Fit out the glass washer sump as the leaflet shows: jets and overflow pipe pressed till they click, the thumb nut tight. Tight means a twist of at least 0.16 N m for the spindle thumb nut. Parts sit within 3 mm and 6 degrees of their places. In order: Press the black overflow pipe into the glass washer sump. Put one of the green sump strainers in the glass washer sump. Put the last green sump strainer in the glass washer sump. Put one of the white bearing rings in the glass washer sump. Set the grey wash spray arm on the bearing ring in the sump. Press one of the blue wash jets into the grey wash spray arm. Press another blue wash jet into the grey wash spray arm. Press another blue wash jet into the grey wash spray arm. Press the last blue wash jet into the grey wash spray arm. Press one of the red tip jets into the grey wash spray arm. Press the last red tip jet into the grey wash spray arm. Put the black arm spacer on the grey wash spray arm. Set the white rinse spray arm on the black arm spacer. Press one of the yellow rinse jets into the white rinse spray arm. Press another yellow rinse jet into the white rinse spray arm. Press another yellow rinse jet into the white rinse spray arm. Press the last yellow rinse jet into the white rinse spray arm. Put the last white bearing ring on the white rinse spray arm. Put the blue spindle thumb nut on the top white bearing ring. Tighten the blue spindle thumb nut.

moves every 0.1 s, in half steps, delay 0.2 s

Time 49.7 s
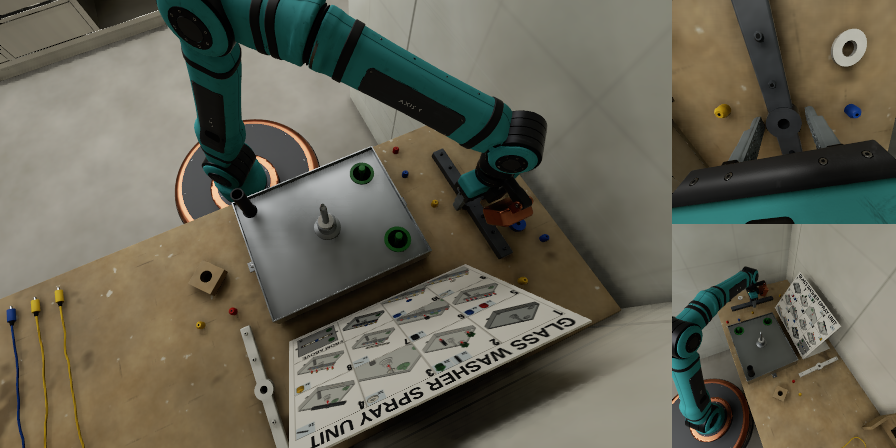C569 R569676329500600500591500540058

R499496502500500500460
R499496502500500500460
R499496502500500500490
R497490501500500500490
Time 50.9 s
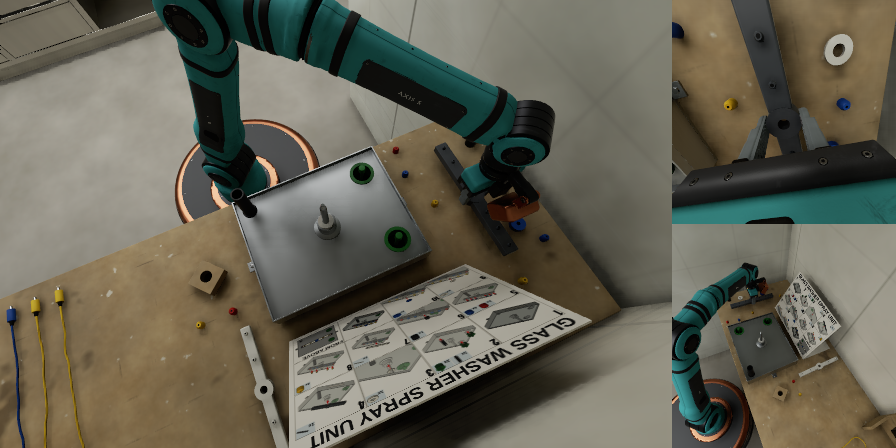C569 R569669329500600500591500540041

hold
R487488499500494500500
R474478495500486500500
R451462491498476499500
R435450487498466499500
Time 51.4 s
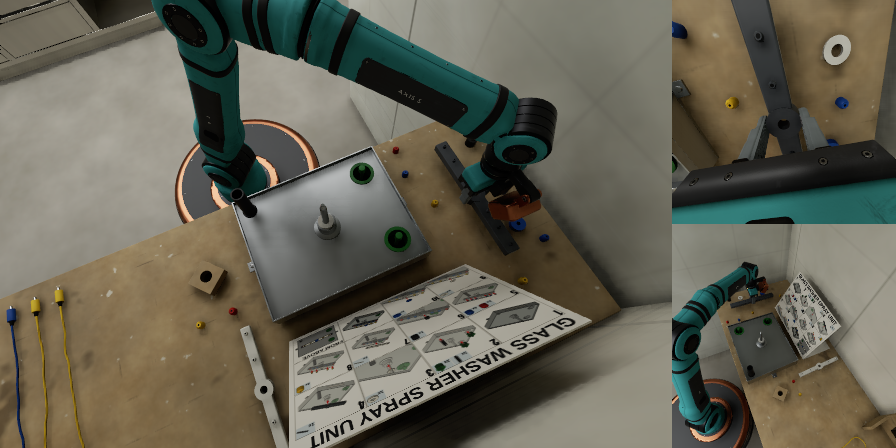C569 R569668329500600500591500541041

R422440484500460500500
R415438482500456500500
R413436482499454502500
R412434482499454502500
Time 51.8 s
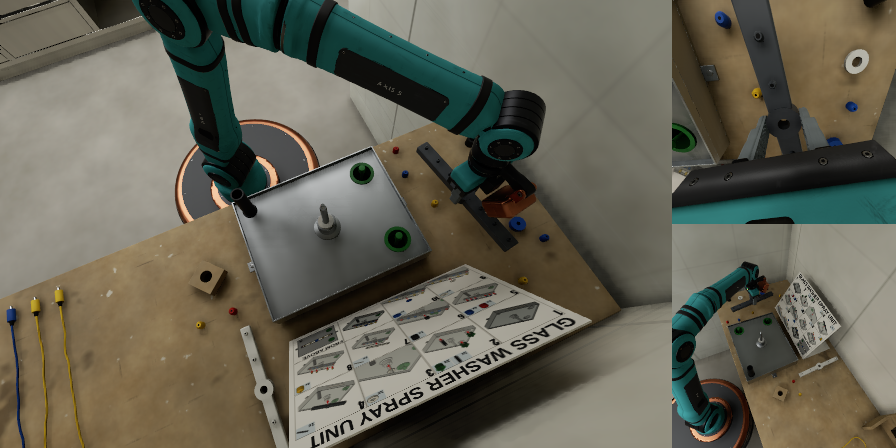C569 R560661327501600500583500556041

R411434482499454501500
R411434480500454500500
R411434481500454500500
R413434482500454500500
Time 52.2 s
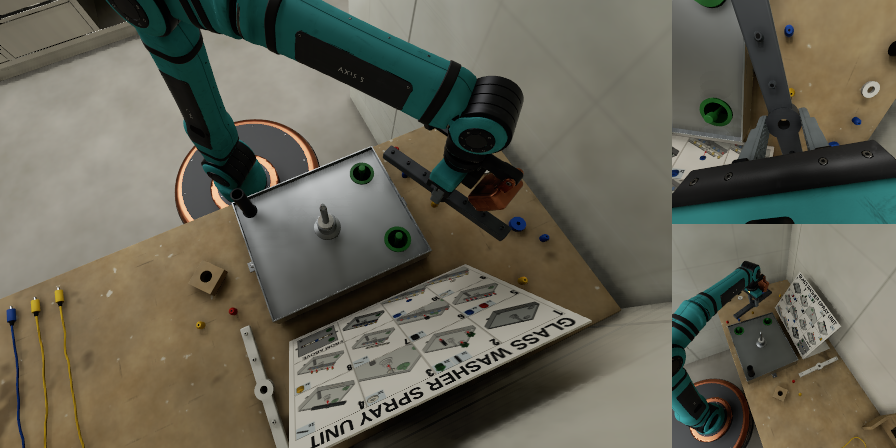C569 R545651324500600500565500576041

R413434482500454500500
R411436482501454502500
R410442482501454502500
R412446482498454501500
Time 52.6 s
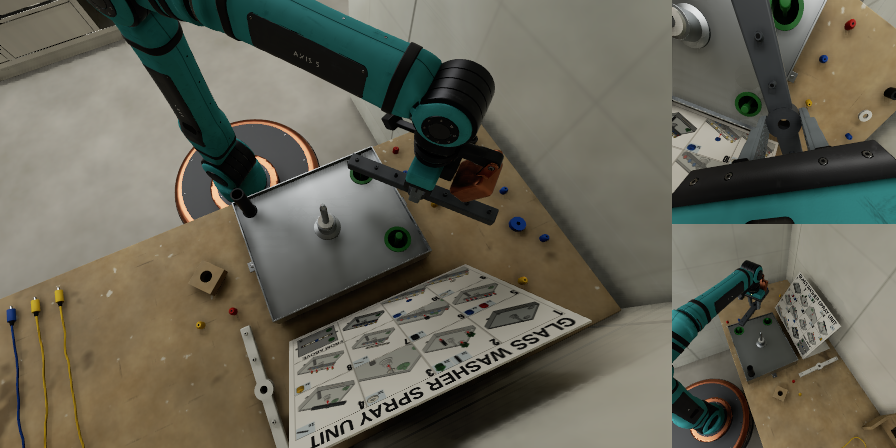C569 R531640320501600500542500591041

R413454482498454501500
R412462481500454500500
R412472481500454500500
R412480481500456500500
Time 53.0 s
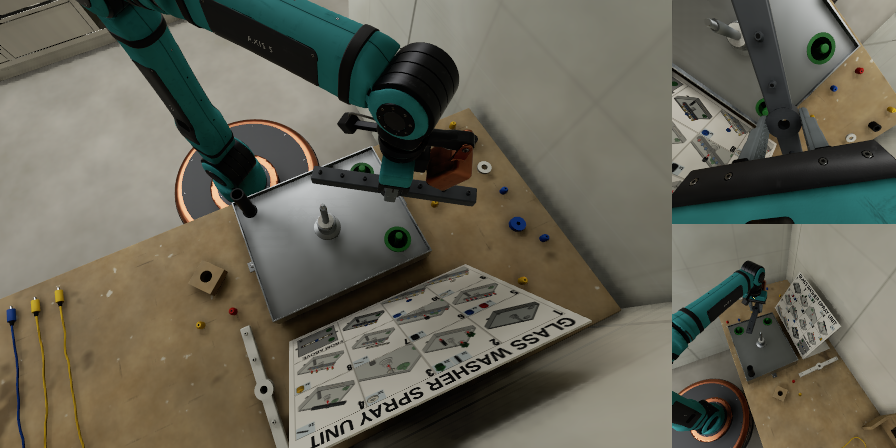C569 R516631317500600500515500599041

R412486484500456502500
R413494482500454502500
R413500482500454502500
R418508483500458500500
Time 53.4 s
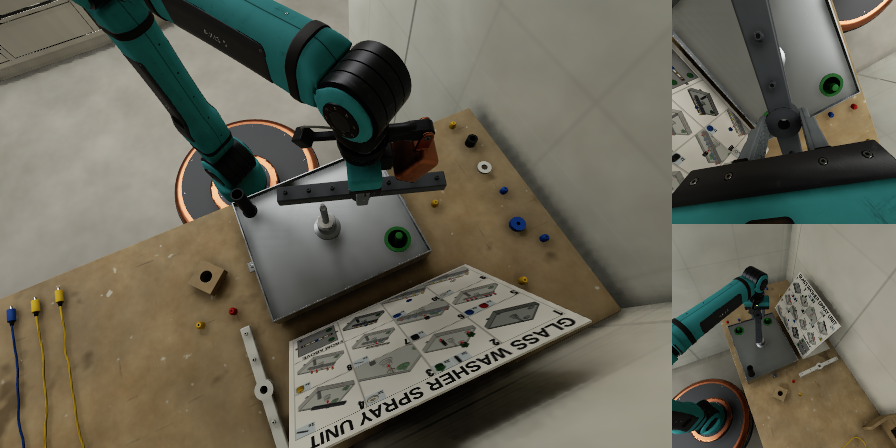C569 R502628314501600500489500599041

R435512487498468500500
R456518492498478499500
R476512495
R489506500
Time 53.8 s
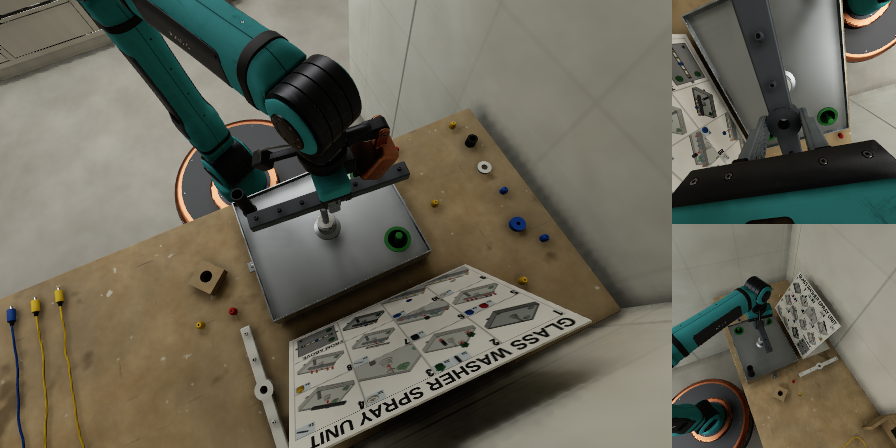C569 R489629311500600500465500594041

hold
hold
hold
hold
R497510501
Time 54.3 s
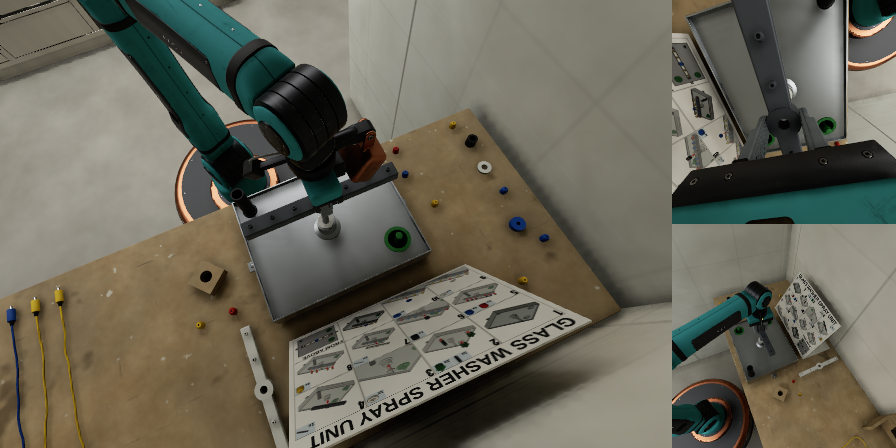C569 R486631310500600500460500592041

R497526501
R497542501500498500500
R499554502
R499560502
R499564502
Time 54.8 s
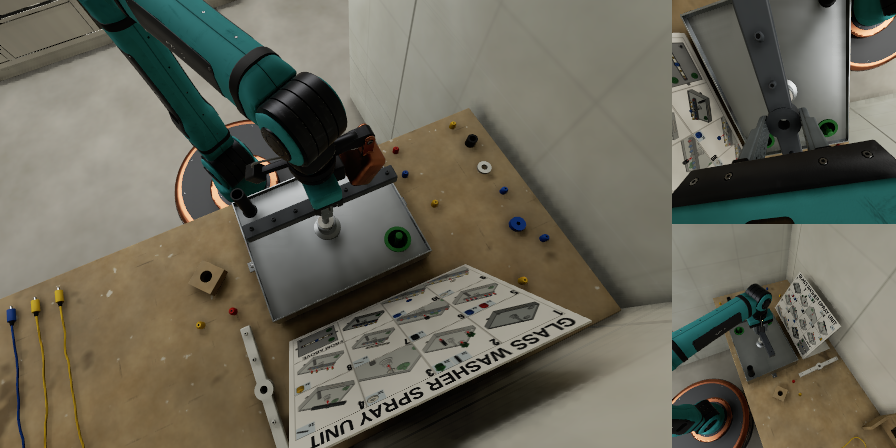C569 R486635310500600500460500592041

R497564501
R497562501
R499552502
R497542501
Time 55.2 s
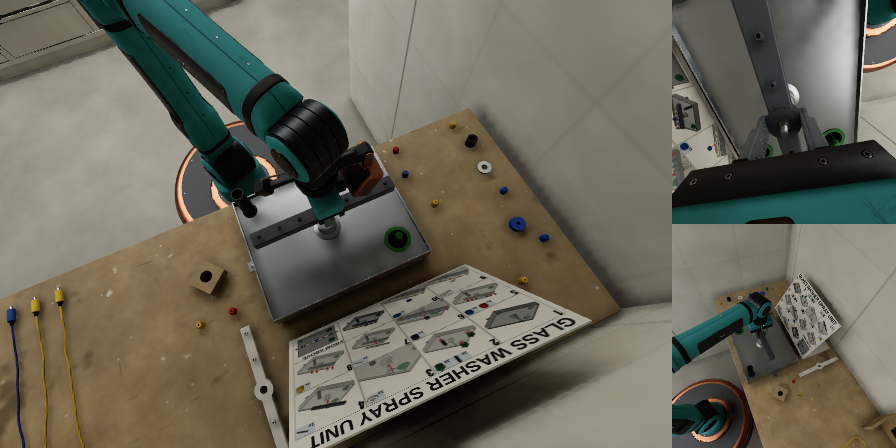C569 R486646310500600500459500591041

R499524502
hold
hold
hold
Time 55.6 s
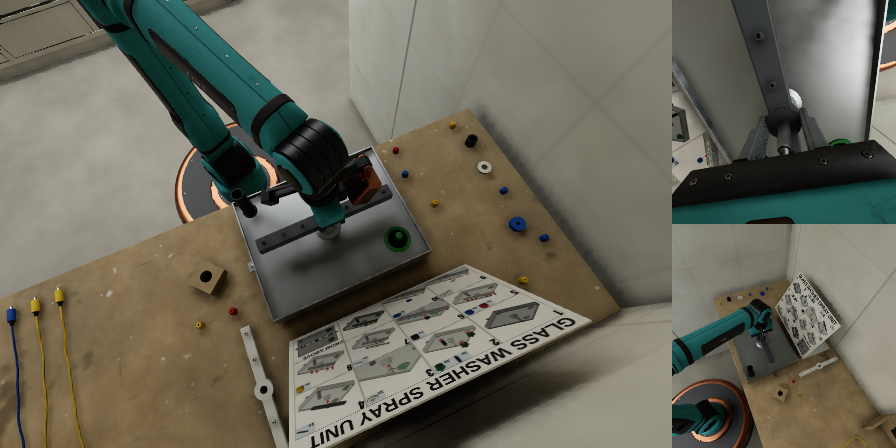C569 R486654310500600500459500591041

R497498501500500500514
R497498501500500500513
hold
R499498502
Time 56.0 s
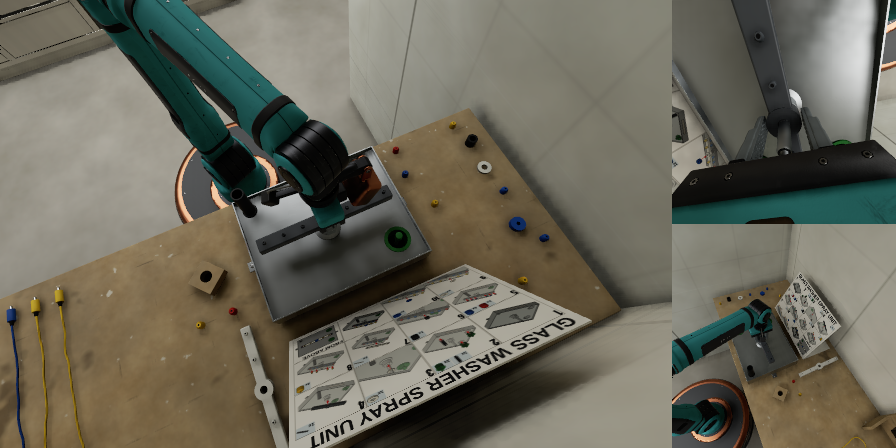C569 R486654310500600500459500591055

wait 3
R499482502
R499466502
R504440506500502500500
R511422514500506500500
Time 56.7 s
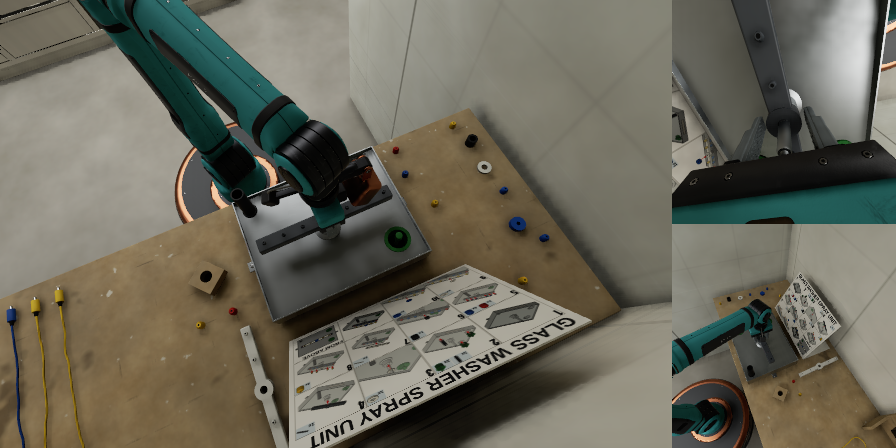C569 R486654310500600500459500591054

R530416526500512500500
R547422542500520500481
R571442559500528500500
R588460574500536500500
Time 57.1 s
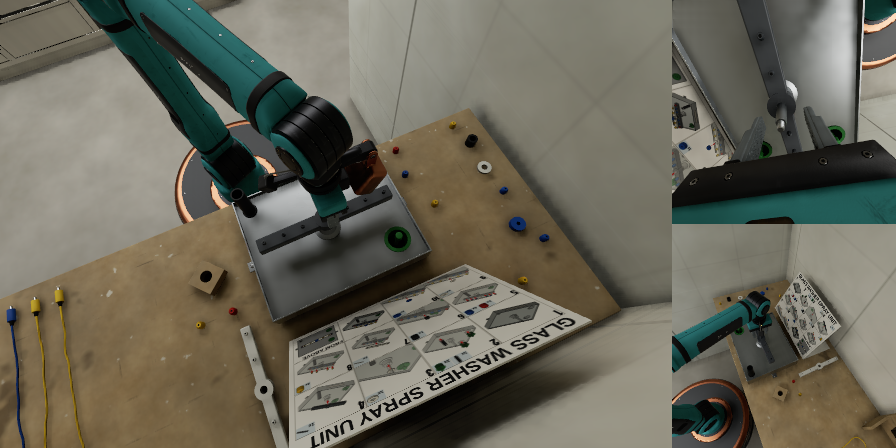C569 R488643312500600500462501592054

R599480583500540500500
R601496587501542498500
R601516586502540498500
R597536585502540498500
